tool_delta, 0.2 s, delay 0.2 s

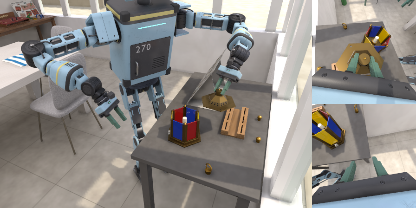R -191 632 818, 54 81 -22, -38 1 -92, 50. L 294 575 971, -51 74 -44, -65 0 76, 31. Base. Camera 806, -2 55 84, 100 4 0

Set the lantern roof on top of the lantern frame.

R500500500 L547573540499500501489 B500500500
